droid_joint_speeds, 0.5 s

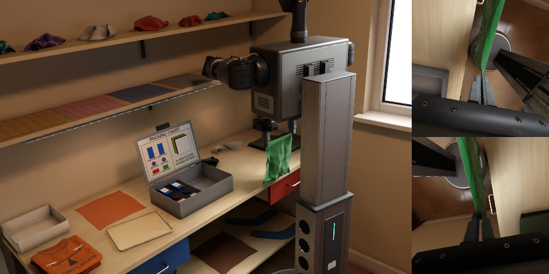R joints 87 19 -120 140 -70 -21 103, 283 -181 1028, -8 -2 -100, 97 24 -8, 7. L joints 85 -11 -115 130 -70 -17 152, 232 20 1029, -8 -2 -100, -97 -24 9, 2. Torso joints 939. Base. Camera -1119 1072 1746, 82 -44 -36, -50 -86 -7

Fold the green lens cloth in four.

[0.00, 0.00, 0.00, 0.00, 0.00, 0.00, 0.00, 0.96, 0.00, 0.00, 0.00, 0.00, 0.00, 0.00, 0.00, 0.98, 0.000, 0.000, 0.000, 0.000]
